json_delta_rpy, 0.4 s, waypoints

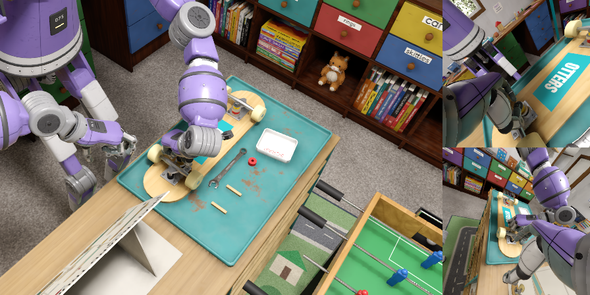R 332 -139 177, 0 0 -100, 50 87 0, 75, tips 15 2 124, 23 91 125, 6 92 125, -10 40 66. L 421 19 64, 0 -1 -100, 97 -24 0, 7, tips 18 -31 107, 18 -63 108, 6 -44 74, -10 -41 66. Base. Camera 827 -477 967, -30 53 -79, 80 59 9

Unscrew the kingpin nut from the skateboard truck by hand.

{"right": {"position": {"x": -0.1, "y": 0.2, "z": 0.1}, "thumb": {"thumb_x": 0.0, "thumb_y": -0.1, "thumb_z": 0.0}, "index": {"index_x": -0.2, "index_y": 0.2, "index_z": 0.0}, "middle": {"middle_x": -0.1, "middle_y": -0.7, "middle_z": 0.6}, "ring": {"ring_x": 0.0, "ring_y": 0.0, "ring_z": -0.1}}, "left": {"position": {"x": -0.8, "y": 1.0, "z": 0.2}, "rotation": {"roll": 0.4, "pitch": 0.3, "yaw": -17.5}, "thumb": {"thumb_x": -0.1, "thumb_y": 0.5, "thumb_z": 0.0}, "index": {"index_x": 0.0, "index_y": 0.3, "index_z": 0.0}, "middle": {"middle_x": 0.0, "middle_y": -0.3, "middle_z": -0.3}, "ring": {"ring_x": 0.0, "ring_y": -0.1, "ring_z": -0.5}}, "base": {"forward": -0.2, "left": -0.2, "turn_left": 0.0}}
